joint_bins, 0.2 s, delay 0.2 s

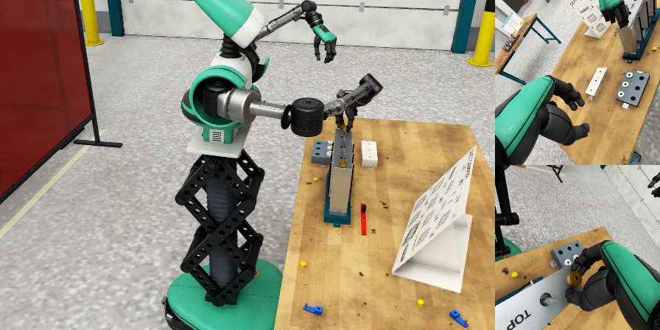R joints 91 21 -87 81 122 -76 -66, 424 52 224, -1 1 -100, -53 85 1, 29, tips 15 24 124, 23 69 126, 6 69 125, -10 40 66, -21 39 59. L joints 123 109 -88 115 111 -89 -24, 317 427 357, -1 -1 -100, -81 58 0, 29, tips 15 -25 125, 24 -68 125, 7 -69 125, -10 -40 66, -22 -39 60. Torso joints 346. Base. Camera 374 -1695 1012, -15 86 -49, 98 18 0

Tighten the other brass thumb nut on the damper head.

131 102 123 95 125 90 73 39 128 137 128 128 123 128 128 121 128 128 128 128 128 128 128 128 128 127 129 128 129 128 77 128 128 128 128 128 128 128 128 128 128 128 128 128 128 128 129 128 128 128
